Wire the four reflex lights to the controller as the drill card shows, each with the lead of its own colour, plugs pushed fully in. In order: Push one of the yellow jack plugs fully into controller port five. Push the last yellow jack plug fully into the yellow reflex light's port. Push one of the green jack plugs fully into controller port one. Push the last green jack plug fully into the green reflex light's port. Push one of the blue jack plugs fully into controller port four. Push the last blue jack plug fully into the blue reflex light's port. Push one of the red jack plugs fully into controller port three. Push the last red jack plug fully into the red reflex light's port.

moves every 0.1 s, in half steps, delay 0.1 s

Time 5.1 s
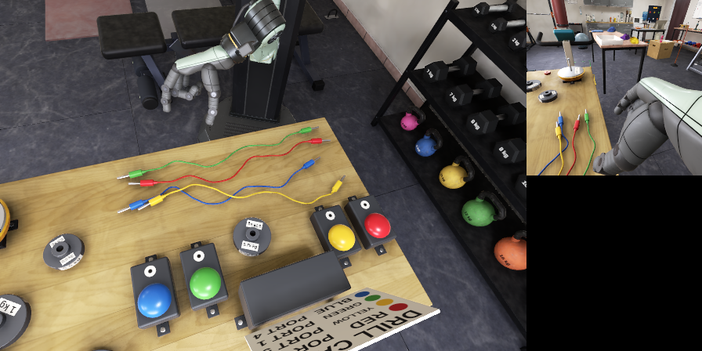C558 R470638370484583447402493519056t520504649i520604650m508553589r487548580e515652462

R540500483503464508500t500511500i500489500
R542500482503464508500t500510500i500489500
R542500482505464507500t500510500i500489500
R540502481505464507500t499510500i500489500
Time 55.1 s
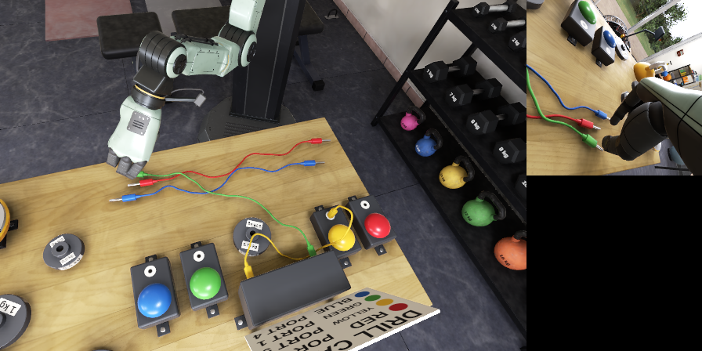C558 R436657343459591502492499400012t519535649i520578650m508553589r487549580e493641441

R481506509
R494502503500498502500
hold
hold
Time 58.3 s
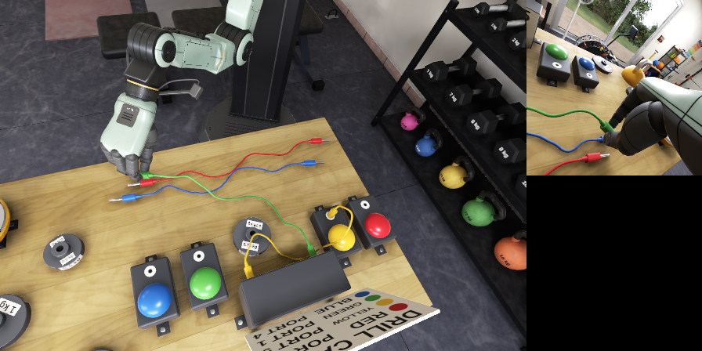C558 R448650333494598483469482407000t519542649i522570650m508553579r487550571e492640439

R529494464482516470500t501508498i501492498m500500499
R529494464482516472500t501507498i501493498
R531494464482516472500
R531496464482516472500i501494498
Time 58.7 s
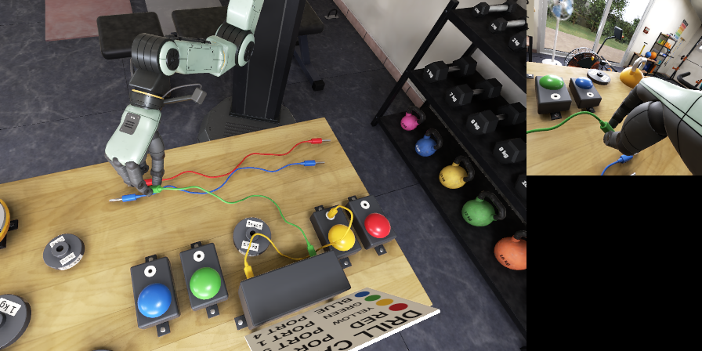C558 R456648323515593468451479416000t519542649i522570650m508553578r487551570e493640438

R531496464482518472500i501493498m500500501
R532496466482518470500t502506498i501494498
R532496466482516470500t502507498r500499501
R533498463482516472500
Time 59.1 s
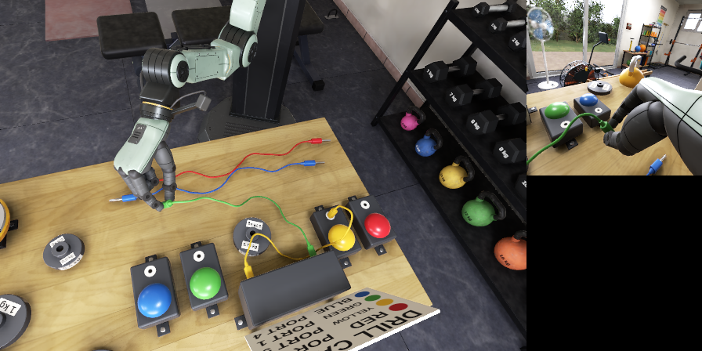C558 R464646314530583453436481426001t520542649i522570650m508553579r487551570e496640438

R533498463482516472500t501507499
R533498463482516472500
R531496464480516472500
R532498466482516472500m500500501
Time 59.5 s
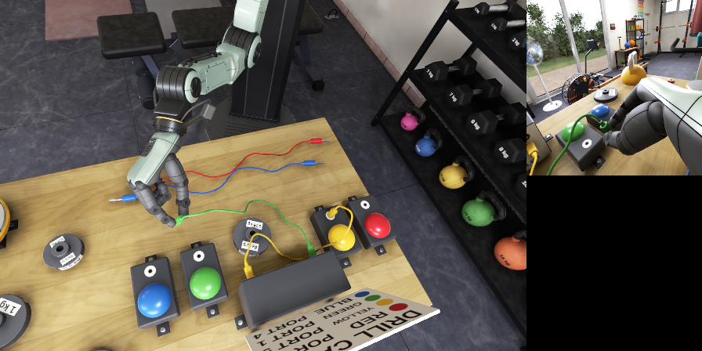C558 R471645306539570440425487435001t520542649i522570650m508553579r487550571e498641438

R532500467482516472500t501508497i501493498
R528506470485514476500t501507498i500494499
R521516475489512481500
R514524482490510485500t501506498
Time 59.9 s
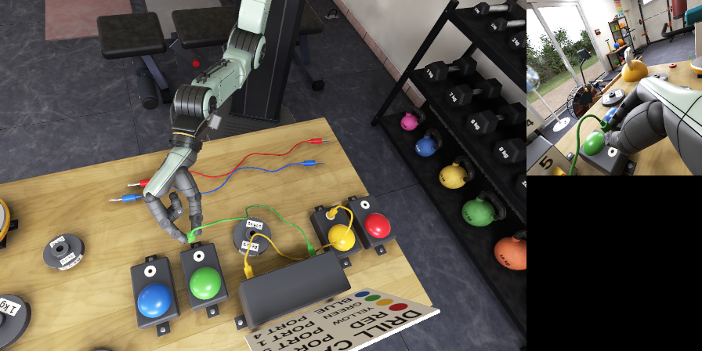C558 R478645298544552427416496446000t520542649i521570650m508553580r487550571e502641438

R508526487492506489500i501493498
R505516493
R502504498
R500502500500502500500
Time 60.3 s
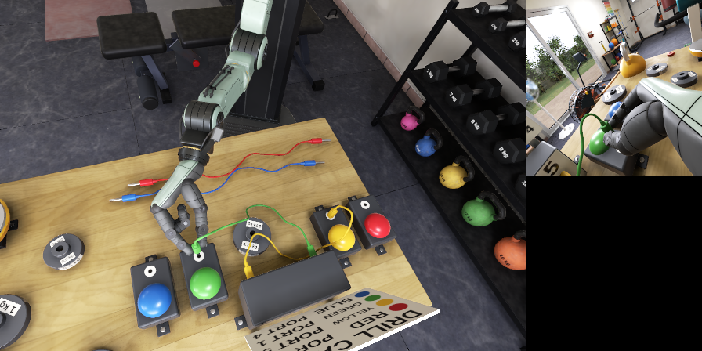C558 R480649295545545423413500450001t520542649i521570651m508553580r487550571e503642438

hold
hold
R500508502
R500518502498498500500
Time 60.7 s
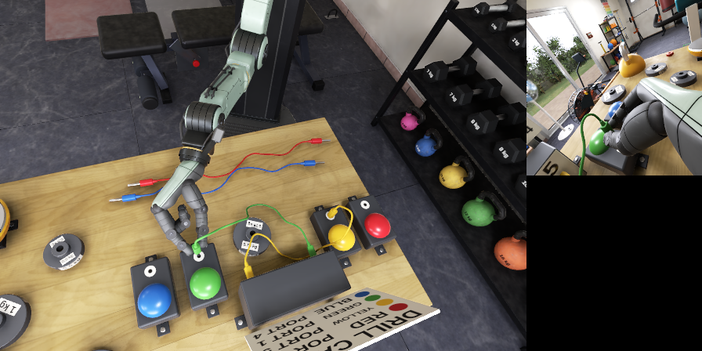C558 R480650295544545422413500451001t520542649i521570651m508553580r487550571e503642438

R500522500
R500518500
R500516500
R500516502
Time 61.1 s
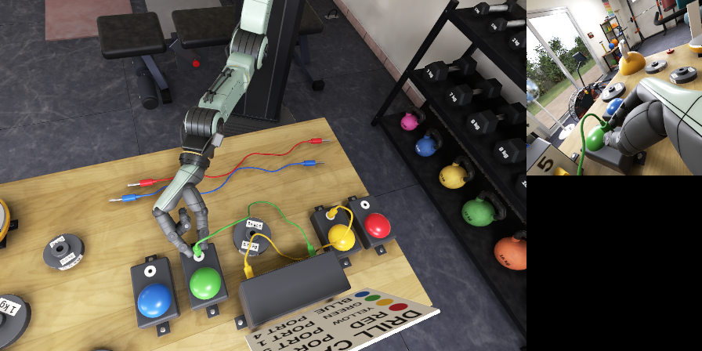C558 R480654295545544422413500450001t520542649i521570651m508553580r487550571e503642438

R500518502
R500518500
hold
hold
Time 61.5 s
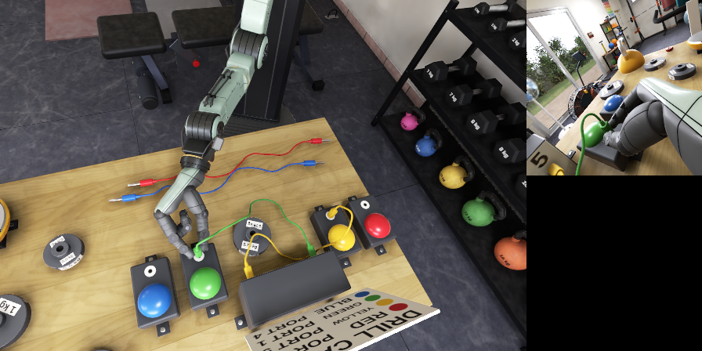C558 R480657295545544422413499450001t520542649i521570651m508553580r487550571e503642439

Rt501508498i501493497
Rt501509498i501492497m500500498r500501499
Rt501507498i501493498
Rt500502500i500498500m500500499r500500499
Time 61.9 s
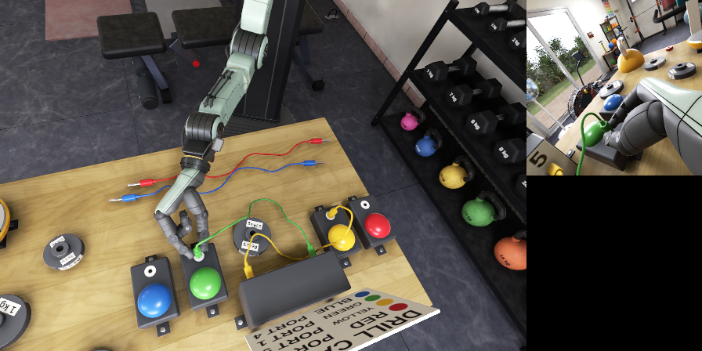C558 R480657295545544422413499450000t520542649i521570650m509553578r487551570e503642439

R500500500502500500500t500499500i500500501m500500501r500499501
Ri500501500
R502498498502500502500t500499500
R502494498504500503500t500499500i500501500
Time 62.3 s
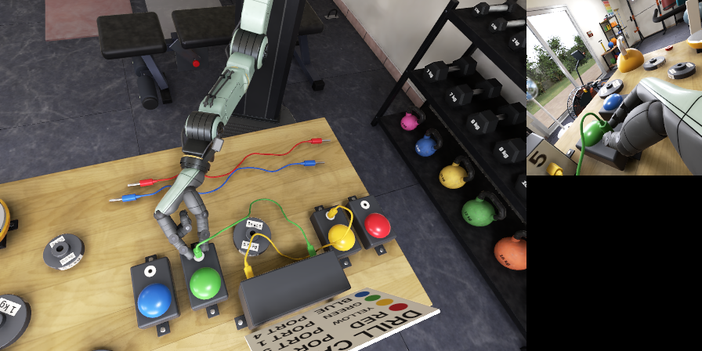C558 R480657295545545423413500450003t520541649i521571651m509553579r487550571e503642439

R501492496504500503500t500496500i500503500
R503488494506500503500t499494499i499506499m500500502r500499503
R503488494506500503500t499503499i500495499m499499510r500498509
R501490496507500505500t499506500
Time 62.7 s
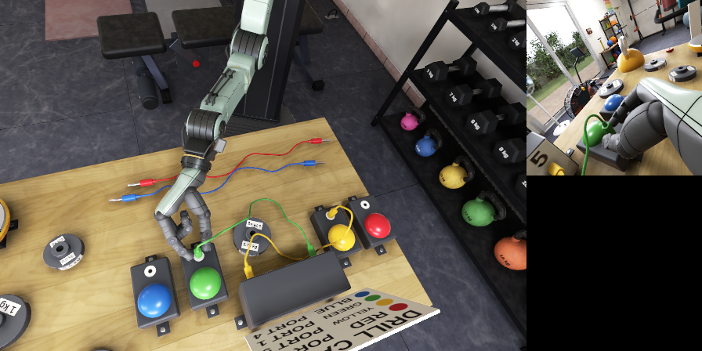C558 R481655294543550425413500450008t520537648i521574650m508553583r487549574e503641436

R502494498507500505500t500505500i501495500
R502496498t501500500
Rt502510497i502487496m500500499r500501499
R500500500t503522492i504476490m500500496r500500496
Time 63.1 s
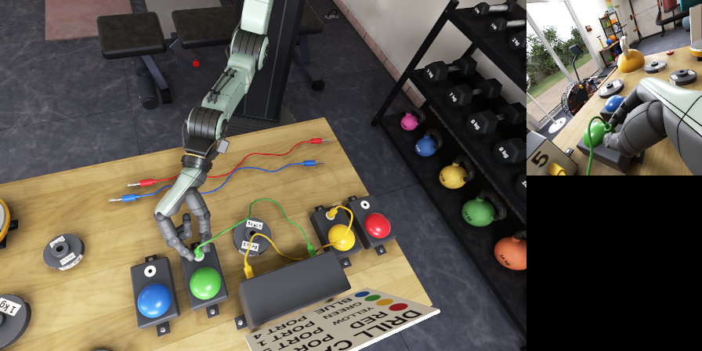C558 R481655293542553426413500450002t519540649i522570651m508552589r487548580e504640435

R500502500t504530488i506470486
Rm500500496r500500496
R500506500t504530488i506471487m500500496r500500497
R500514500r500500497
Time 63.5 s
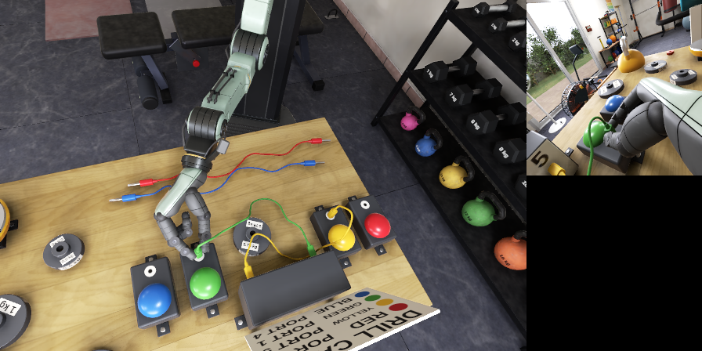C558 R481655293542553426413499450000t519542648i522568650m508553585r487548575e504640435

R500522500m500500496r500501497
R500530500
R500532500i506471486m500500496r500501497
R502532500
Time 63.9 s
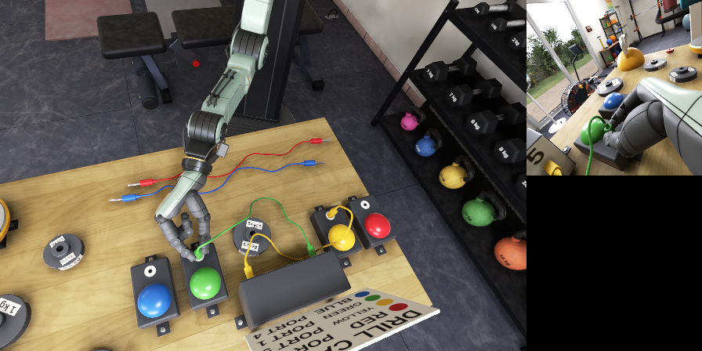C558 R481658293542552426413499450000t520542648i522568650m508553580r487549571e504641436

R502536500m500500497r500501497
R502536500m500501497
hold
Ri506471486r500502499
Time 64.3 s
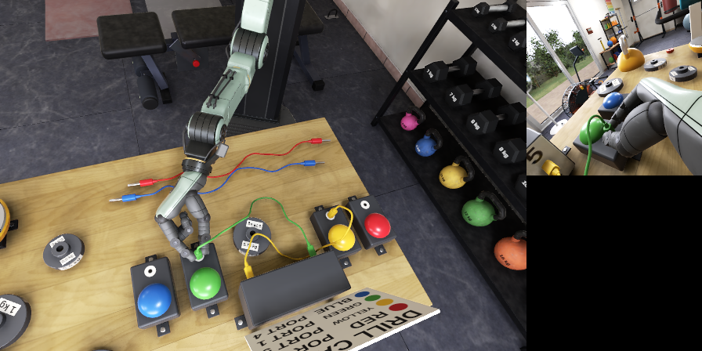C558 R481659294542551425413498450000t522541648i522567650m508553576r487550568e504641436

hold
R504532497
R504522497
R504514497t501523492i504478491
R504506497t500508498i501492498
